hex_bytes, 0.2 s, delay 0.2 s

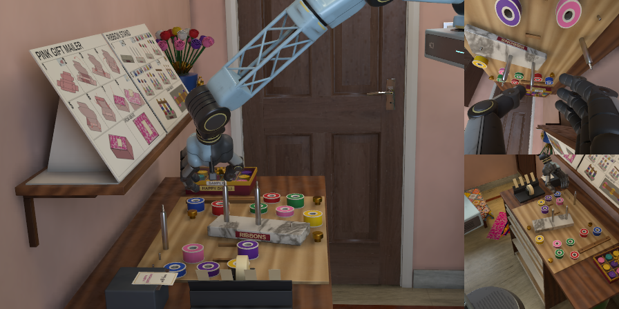R -74 464 1590, -3 75 66, -100 -1 -3, 60, tips 0 -43 176, 30 41 178, 0 41 178, -30 41 178. Camera 680, -1 25 97, 100 4 0

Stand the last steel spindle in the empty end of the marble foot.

8599328A260E8105E2998800800800800800800800800800800800800
